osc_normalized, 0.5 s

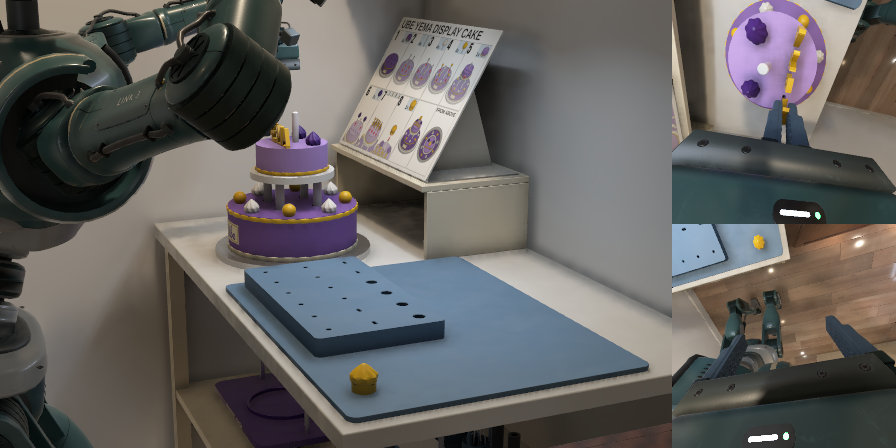R 231 -260 375, 0 0 -100, 0 -100 0, 110. L 498 495 259, 0 -11 -99, -100 -1 0, 7. Base. Camera -88 -1372 557, 35 90 -26, 93 -36 -1

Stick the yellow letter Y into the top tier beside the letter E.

[0.000, 0.000, 0.000, 0.000, 0.000, 0.000, -1.00, 0.004, 0.001, -0.149, -0.009, -0.003, 0.000, 0.99, 0.000, 0.000, 0.000]
